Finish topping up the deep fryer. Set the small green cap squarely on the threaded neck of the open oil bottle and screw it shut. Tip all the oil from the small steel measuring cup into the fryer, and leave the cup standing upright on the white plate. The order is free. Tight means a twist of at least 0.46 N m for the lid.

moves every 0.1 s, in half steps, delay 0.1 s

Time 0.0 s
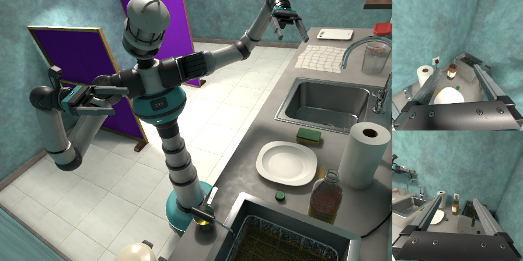C540 R434584388598508480480502402080e356644404 L562590455503529404405470488080e528628533

hold
R500494500 L500494500
R500482500e500482500 L500482500e500482500
R500466500e500466500 L500466500e500464500
R500452500e499452497 L500452500e501454498
R500452500e499452497 L500452500e504454498
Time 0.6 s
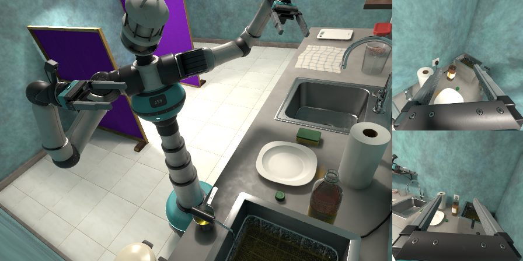C540 R434577388598508480480502402080e357637403 L562583455503529404405470488080e529622533

R500456500e501456498 L500456500e501458498
R500460500e500460500 L500458500e500460500
R500464500e499464502 L500464500e499462502
R500476500e500474507 L500476500e495470504
R500490500
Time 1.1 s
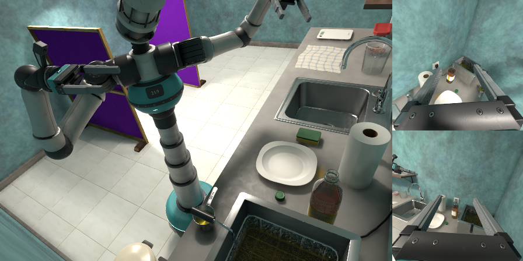C540 R434567388598508480480502402080e356626404 L562573455503529404405470488080e528611533

hold
hold
hold
hold
L501500498
L501504491503500499500
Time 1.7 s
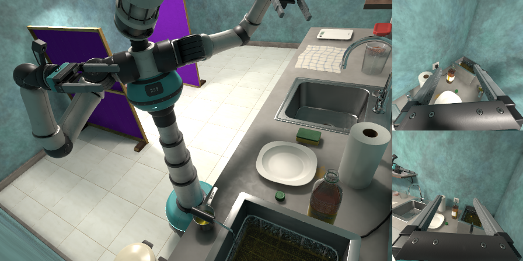C540 R434567388598508480480502402080e357626404 L562573455503529404405470488080e528611533

L502510475510500499500
L505520453517500499500
L504532433523500498500
L503546416527500496500e532468466
L501560402532500495500e538466453
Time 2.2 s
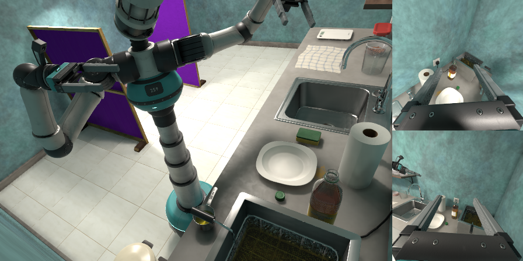C540 R434567388598508480480502402080e356626404 L563579443503543410405473484080e533604529

L494576390537502491500e542464441
L484592383539504488500
L474608381541506486500
L458624383540510483500
L440638388537514481500
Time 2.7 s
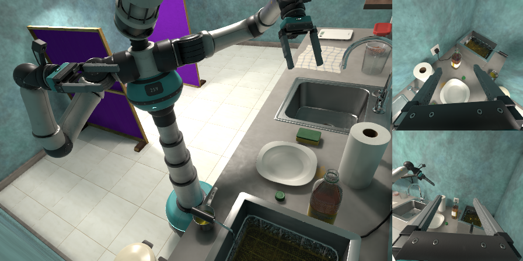C540 R434567388598508480480502402080e356626404 L559603413506571430402489481080e544595509

R500500500 L424650398532518481500
L406656413528522483500
L388656430523526487500
L374654447519530489500
L364646467516532494500
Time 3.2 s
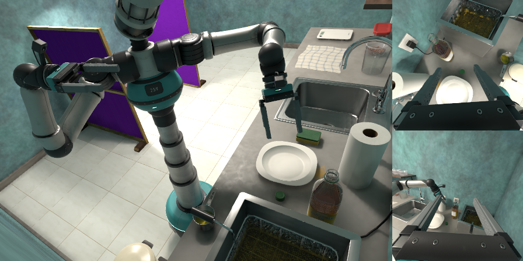C540 R434567388598508480480502402080e356626404 L534645389506587451400508501080e548599481

L359634485511532498500e485556418
L357618501508530503500
L363600514506528506500
L375582522503524507500
L392564524502520508500
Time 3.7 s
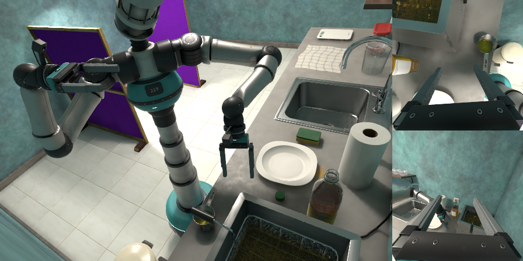C540 R434567388598508480480502402080e356626404 L496677388493591459405506530080e543614462

L414546524502516508500
L437530518503512507500
L463516512501508506500
L485506504
hold
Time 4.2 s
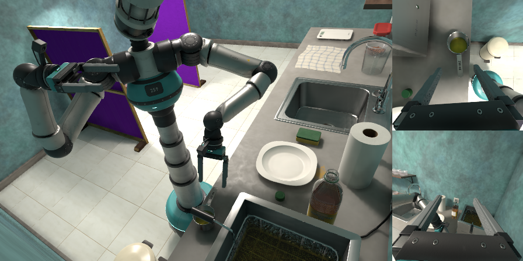C540 R434567388598508480480502402080e356626404 L478687392483591461409500540080e540620458

hold
L503500499
hold
hold
L496516495500500500492
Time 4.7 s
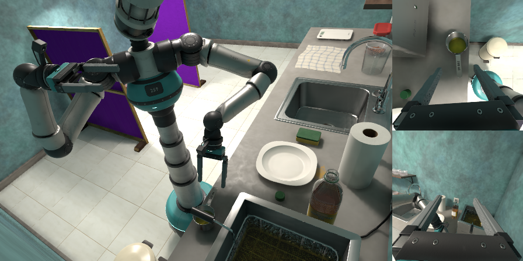C540 R434567388598508480480502402080e356626404 L478687392483591461409500540080e540620458

L495532489500500500480
L493544486
L491548482500500500479
L491548482
L492544483499500497487
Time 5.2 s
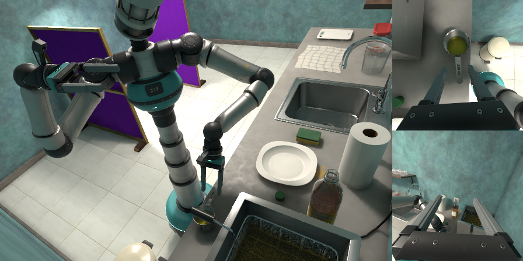C540 R434567388598508480480502402080e356626404 L476698388483591462409500540047e535626455

L493540486
L493538486500500500497e484514484
L494532487
L495522489
L498512496
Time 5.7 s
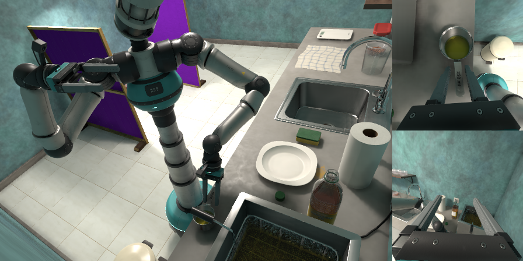C540 R434567388598508480480502402080e356626404 L474707385483591462409500540036e532630451

hold
hold
L500500500500500500465
hold
hold
hold
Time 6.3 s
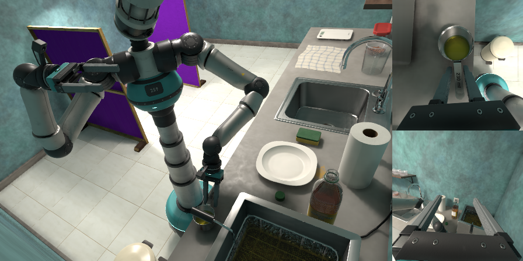C540 R434567388598508480480502402080e356626404 L474708384483591462409500540020e531630451

hold
hold
hold
hold
L502480501
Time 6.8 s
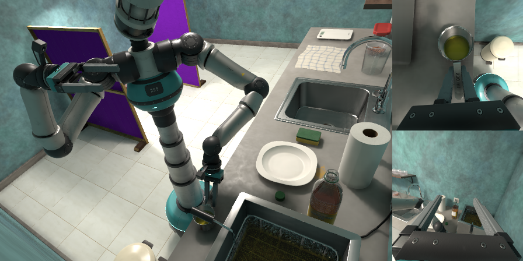C540 R434567388598508480480502402080e356626404 L474708384483591462409500541018e531630451

L502458501
L503434499
L506416499499498502500
L509400501499492502500
L509394504500486500500e520452499
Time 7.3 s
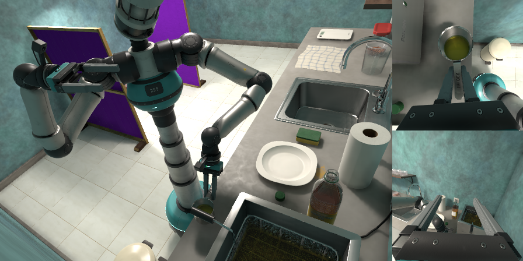C540 R434567388598508480480502402080e356626404 L475695385483591461408500540018e534625452

L512390503500482500500e517450497
L519390501500478500500e514450497
L523390498500474500500
L527392496500470500500
L529396488500468500500
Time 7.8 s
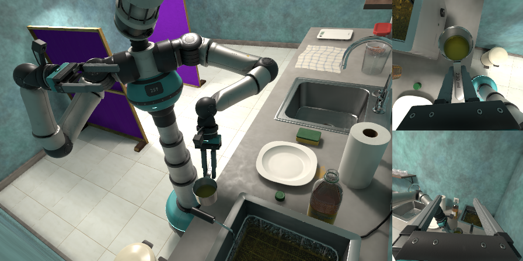C540 R434567388598508480480502402080e356626404 L480662385492591459402500520018e539609451

L535400480500464500500
L536412471499462502500
L539424463497462501500
L538440453498462499500
L537456445498462499500
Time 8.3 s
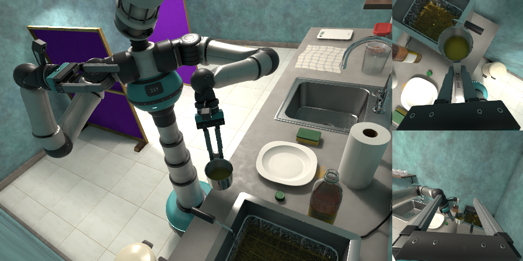C540 R434567388598508480480502402080e356626404 L490638378506591458401500485018e536600444

L534472431498462503500
L532486423497464505500
L530498416493466507500
L523510415493470507500e465500462
L520522417494476508500e464498464
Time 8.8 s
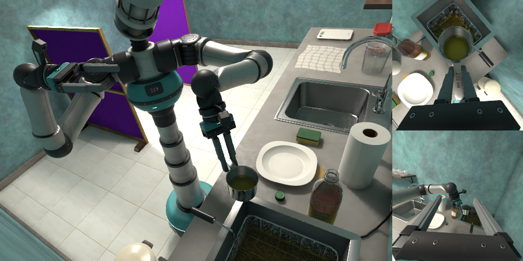C540 R434567388598508480480502402080e356626404 L499633358516591461412495453018e527598433

L514526418493480510500e460508463
L511528423493482510500e457512464
L507532428494486508500
L504532433494488506500
L501532438494490506500
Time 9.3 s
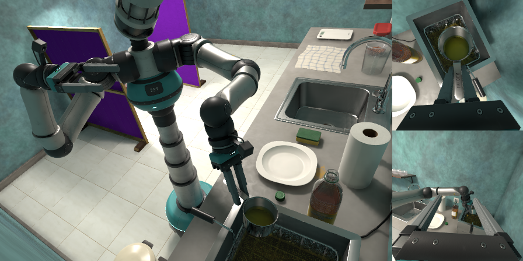C540 R434567388598508480480502402080e356626404 L502641337514591460423485438018e514600423

L499528444494494506500
L498524453494496508500
L499512473489498517500
L499500490481500525500
L503494499479500532500
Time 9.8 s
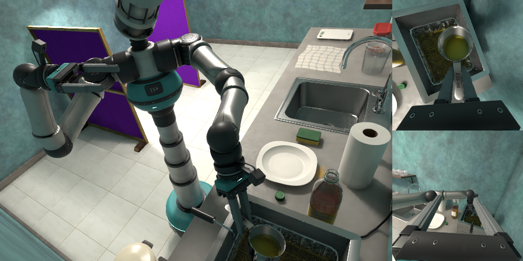C540 R433567387598508480480502402080e356626404 L501646326506589455429472436018e510603421

L502492501478500533500
L500494500479500532500
L502496501481500528500
L503496502483500525500
L503496502486500522500
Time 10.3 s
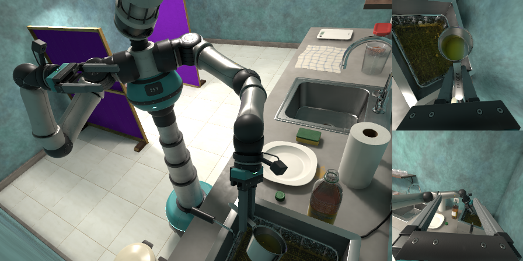C540 R434567388598508480480502402080e356626404 L502645326481577439442441444018e522611430

L503498502487500520500
L504498501487500520500
L503498502487500520500
L505498503487500520500
L505498503487500520500
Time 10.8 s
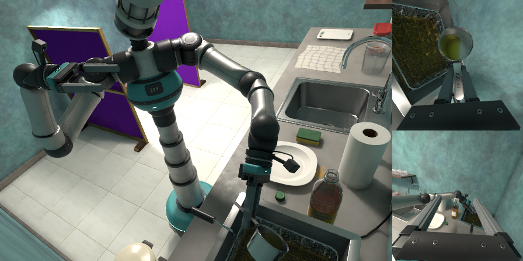C540 R434567388598508480480502402080e356626404 L503644327467564430455425452018e526617436

L505496503487500520500
L505496503487500520500
L505498503488500518500
L505498503488500518500
L507496504487500520500
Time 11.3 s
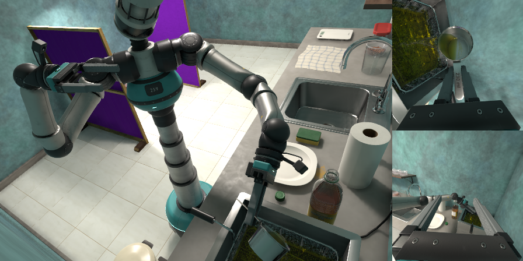C540 R434567388598508480480502402080e356626404 L504644328457548424470413462018e528624441

L507496504487500520500
L507494504487500520500
L507494504487500520500
L509494504487500520500
L507494504487500520500
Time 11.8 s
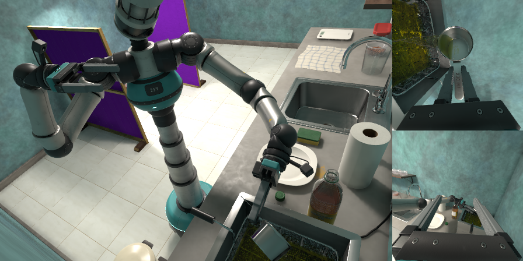C540 R434567388598508480480502402080e356626404 L506642329450531419486405472017e527629444

L507494504488500521500
L507494504487500523500
L508494506484502523500
L509496508483502525500
L511496509482500527500
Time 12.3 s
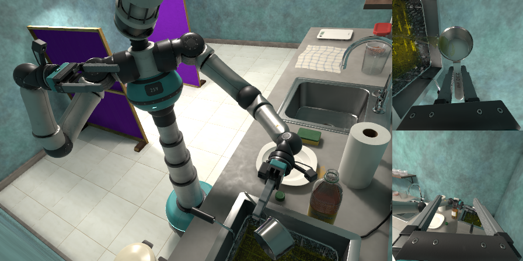C540 R434567388598508480480502402080e356626404 L509641330445507417508401486017e522637445

L512496508481498528500
L512496508484500528500
L510498507486500524500
L507498504488500518500
L503500502493500510500
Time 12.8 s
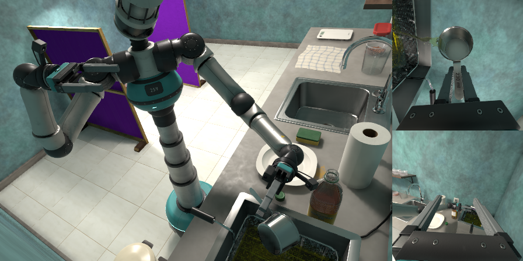C540 R434567388598508480480502402080e356626404 L512640332446483417531405499017e516641443

hold
hold
hold
hold
hold
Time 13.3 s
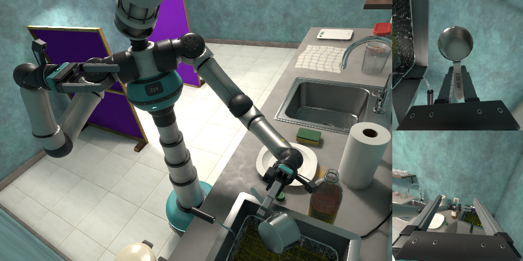C540 R434567388598508480480502402080e356626404 L512640333447479418535406502017e515641442

hold
hold
hold
hold
hold
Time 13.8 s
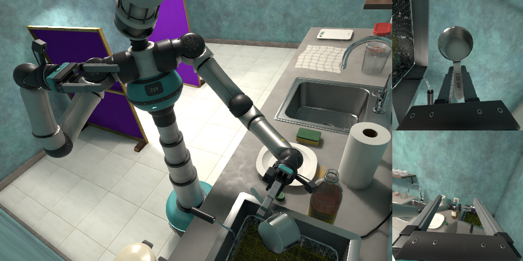C540 R434567388598508480480502402080e356626404 L512640333447479418535406502017e515641442

hold
hold
hold
hold
hold
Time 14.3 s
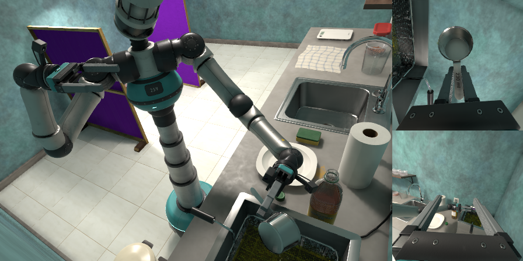C540 R434567388598508480480502402080e356626404 L512640333447479418535406502017e515641442

hold
hold
hold
hold
hold
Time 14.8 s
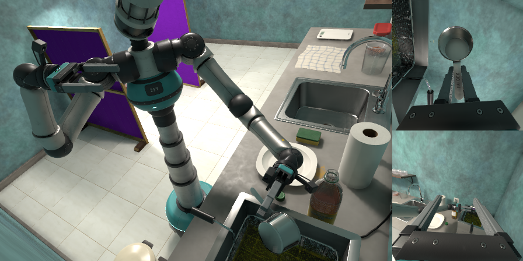C540 R434567388598508480480502402080e356626404 L512640333447479418535406502017e515641442

hold
hold
hold
hold
hold
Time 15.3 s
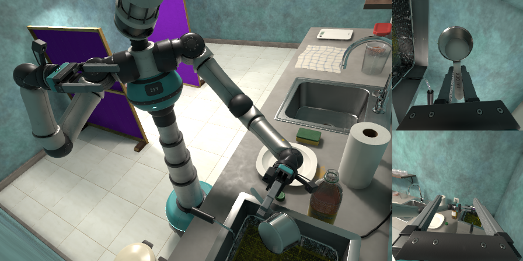C540 R434567388598508480480502402080e356626404 L512640333447479418535406502017e515641442

hold
hold
hold
hold
L497500498506500492500
